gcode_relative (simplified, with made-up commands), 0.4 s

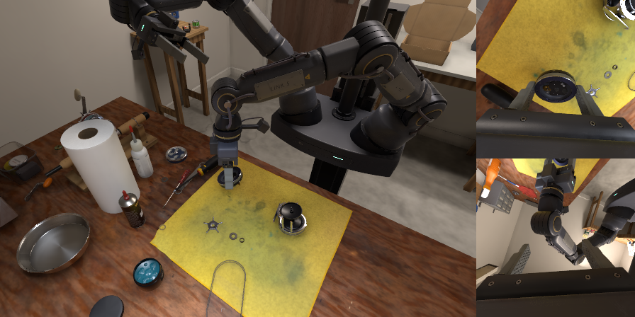R 470 -284 343, 0 93 -37, -91 -16 -39, 91. L 525 -148 72, 12 9 -99, 80 58 14, 69. Base. Camera 912 147 594, -60 -41 -69, -56 83 0

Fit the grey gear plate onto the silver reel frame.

T1 G91 G1 X0.1 Y12.5 Z-4.8
T2 G91 G1 X-4.8 Y17.8 Z46.5 A-8.4 B3.9 C12.1 S63.5
